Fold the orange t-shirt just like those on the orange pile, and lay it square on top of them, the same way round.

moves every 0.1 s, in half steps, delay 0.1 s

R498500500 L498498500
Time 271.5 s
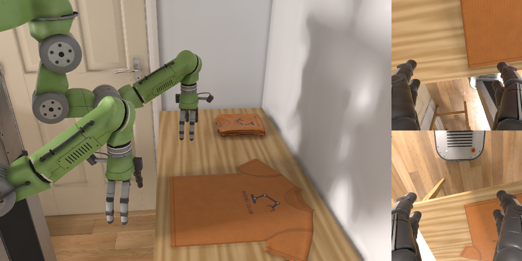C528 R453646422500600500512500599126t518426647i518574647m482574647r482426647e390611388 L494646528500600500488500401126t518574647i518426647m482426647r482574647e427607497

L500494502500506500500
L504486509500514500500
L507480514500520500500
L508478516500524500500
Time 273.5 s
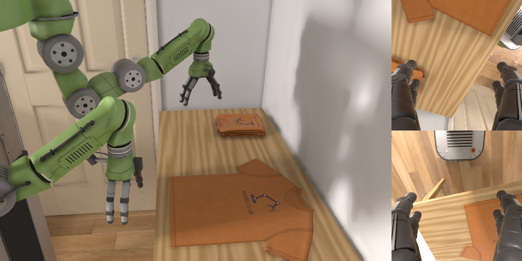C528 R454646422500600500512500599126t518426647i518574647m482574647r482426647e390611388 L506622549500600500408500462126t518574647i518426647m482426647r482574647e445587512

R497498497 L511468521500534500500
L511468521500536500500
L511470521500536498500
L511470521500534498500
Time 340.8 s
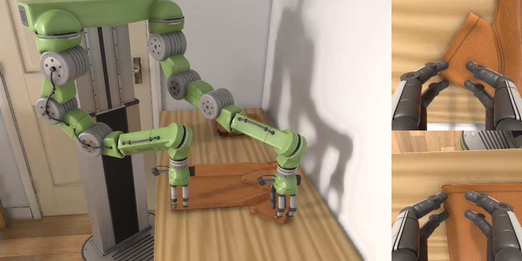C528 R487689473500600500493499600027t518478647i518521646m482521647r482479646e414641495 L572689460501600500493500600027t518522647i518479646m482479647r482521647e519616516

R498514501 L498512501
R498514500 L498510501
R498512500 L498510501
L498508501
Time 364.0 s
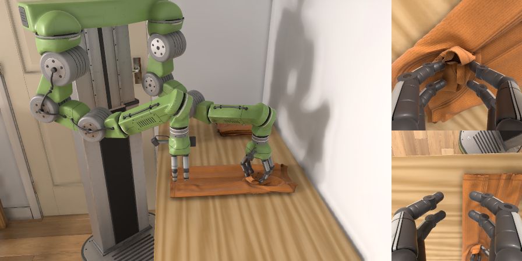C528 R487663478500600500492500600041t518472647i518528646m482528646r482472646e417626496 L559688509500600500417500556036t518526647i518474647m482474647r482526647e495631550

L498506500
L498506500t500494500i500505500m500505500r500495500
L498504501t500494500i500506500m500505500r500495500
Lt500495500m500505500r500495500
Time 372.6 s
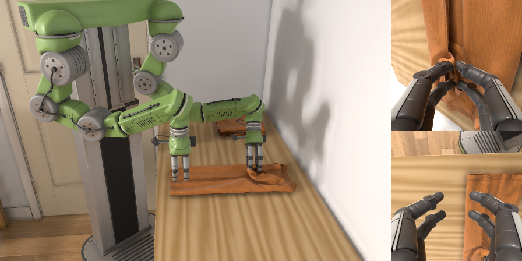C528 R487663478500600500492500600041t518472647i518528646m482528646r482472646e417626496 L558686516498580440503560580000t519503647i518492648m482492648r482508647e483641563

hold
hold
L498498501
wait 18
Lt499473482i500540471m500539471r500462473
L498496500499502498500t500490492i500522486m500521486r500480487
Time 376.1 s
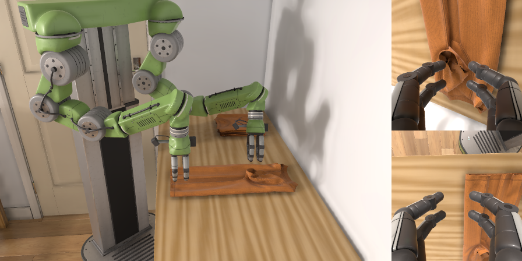C528 R487663478500600500492500600041t518472647i518528646m482528646r482472646e417626496 L559675520498589455504545589036t519526646i518474647m482474647r482526647e486636562

L506466491529492501500
L507468487528494503500
L511470482527494500500
L512474478527494500500
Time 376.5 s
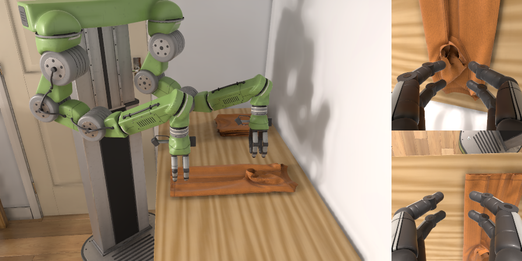C528 R487663478500600500492500600041t518472647i518528646m482528646r482472646e417626496 L561668519500597475499525597036t519526646i518474647m482474647r482526647e490631559

L513476474527494500500
L513480472525494500500
L511486472521494499500
L508488475516494500500
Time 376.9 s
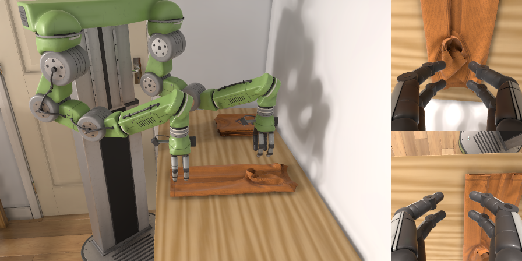C528 R487663478500600500492500600041t518472647i518528646m482528646r482472646e417626496 L564664514500600493495507600036t519526646i518474647m482474647r482526647e497624553

L504492484510498500500
L501496496504500499500
hold
hold
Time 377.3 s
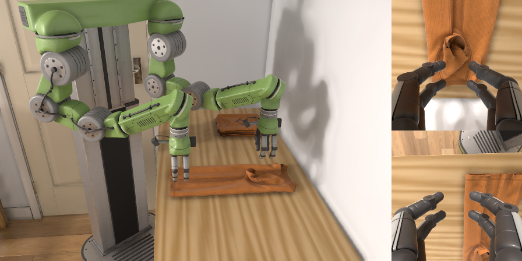C528 R487663478500600500492500600041t518472647i518528646m482528646r482472646e416626496 L565663511500600500493500600036t519526646i518474647m482474647r482526647e501621548

L496498493t500503500i500497500m500497500r500503500
L496498484498502500500t500509500i500491500m500491500r500509500
L495498480t500514500i500486500m500486500r500514500
L495500478498502500500t500517500i500483500m500483500r500517500
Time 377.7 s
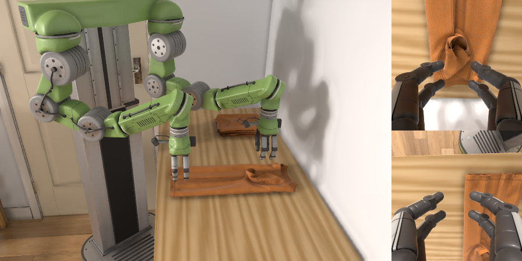C528 R487663478500600500492500600041t518472647i518528646m482528646r482472646e416626496 L565663509500600499494501600051t519534646i518467647m482467647r482533647e501621548

L494500476498502500500t500518500i500481500m500481500r500519500
L494500474496504499500t500518500i500481500m500481500r500519500
L495502472t500517500i500481499m500481499r500519499
L495502470496504501500t500513500r500514499
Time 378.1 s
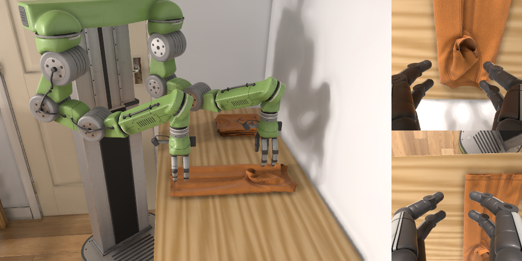C528 R487663478500600500492500600041t518472647i518528646m482528646r482472646e416626496 L564664504501600498496502600090t519553647i518448647m482448647r482552647e501621546

L495504470i500492500m500492500
L494506468496504499500r500503500
L494506468496504499500
L494506468496504499500
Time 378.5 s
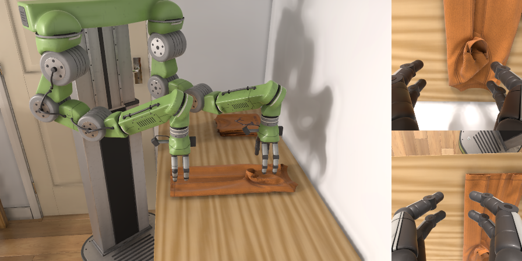C528 R487663478500600500492500600041t518472647i518528646m482528646r482472646e416626496 L563665497500600496499504600111t519563647i518437647m482437647r482563646e502622544

L494508468496504499500
L494512468494506499500
L494514468494506501500
L493516469494506501500
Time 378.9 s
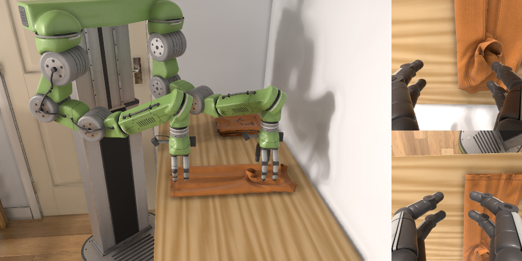C528 R487663478500600500492500600041t518472647i518528646m482528646r482472646e416626496 L562668489500600492502508600111t519564647i518437647m482437647r482563647e504623540

L493520471494506501500
L496522474494506499500
L497524481494508499500
L495528486494508501500e500524500
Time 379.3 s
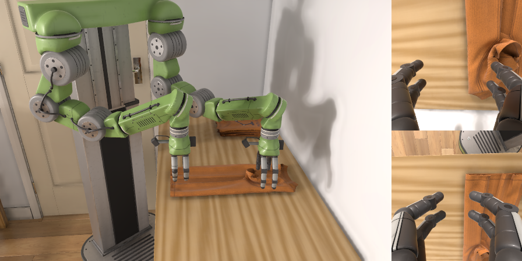C528 R487663478500600500492500600041t518472647i518528646m482528646r482472646e416626496 L562672484499599489507511599111t519564647i518437647m482437647r482563647e504625539

L496528493494506499500
L498530500
L498526500
L498528501
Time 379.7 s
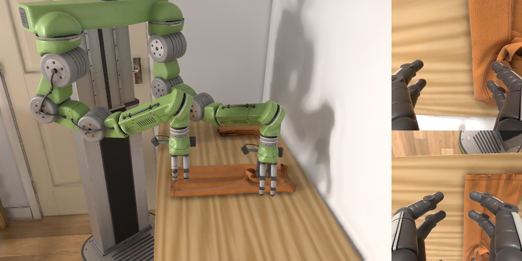C528 R487663478500600500492500600041t518472647i518528646m482528646r482472646e416626496 L562680482499599486510514599111t519564647i518437647m482437647r482563647e503630539

L498524501
L498522501
L498518500
L498516501
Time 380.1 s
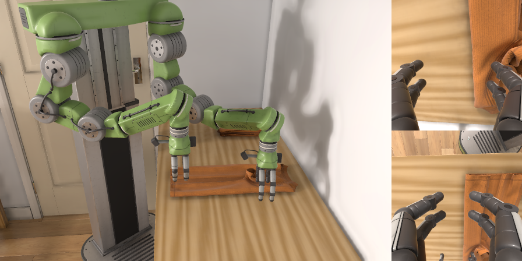C528 R487663478500600500492500600041t518472647i518528646m482528646r482472646e417626496 L561684482499599486510514599111t519564647i518437647m482437647r482563647e503632540

L499510506500498500500
L497504512500496500500
L496500516498494500500
L498500518498492500500
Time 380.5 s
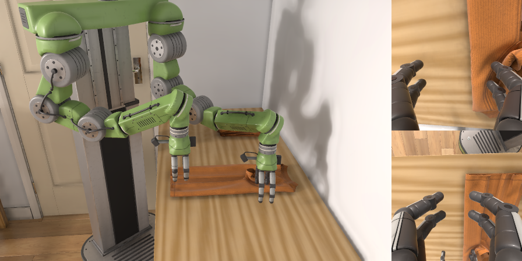C528 R487663478500600500492500600041t518472647i518528646m482528646r482472646e417626496 L561686484499599486508514599111t519564647i518437647m482437647r482563647e502633540

L497500520500492500500
L497500520500492500500
L497500520500492500500
L499500522500490500500
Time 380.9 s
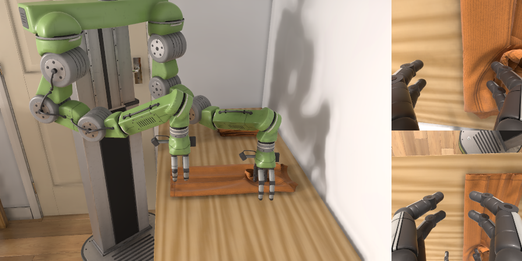C528 R487663478500600500492500600041t518472647i518528646m482528646r482472646e417626496 L561687488500599485502515599111t519564647i518437647m482437647r482563647e501634543

L499498522500490500500
L499498522500490500500
L497500522500492500500
L497500522502492500500
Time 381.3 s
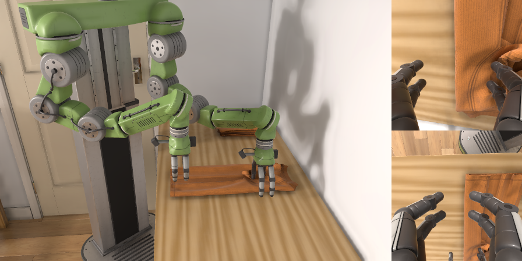C528 R487663478500600500492500600041t518472647i518528646m482528646r482472646e417626496 L561687492501599485495515599111t519564647i518437647m482437647r482563647e499635546

L499498520502490500500
L500498518500490500500
L498500518500492500500
L498498516500494500500
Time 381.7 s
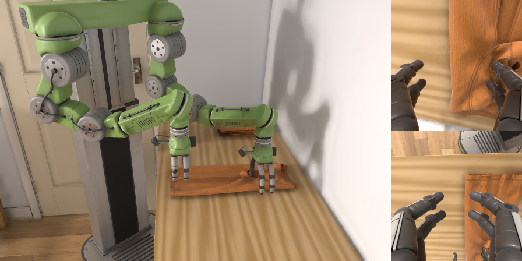C528 R487663478500600500492500600041t518472647i518528646m482528646r482472646e417626496 L561687496502599486489515598111t519564647i518437647m482437647r482563647e497635548

L498500516500494500500
L497500512500494500500
L498498508
hold
